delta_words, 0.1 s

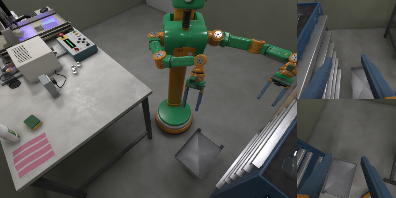R 164 675 449, -17 82 -54, -83 17 53, 56. L 536 668 466, -58 54 -61, -73 -1 68, 56. Camera 1663, -5 80 60, 100 7 0

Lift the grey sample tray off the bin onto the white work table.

R down 26 L down 27
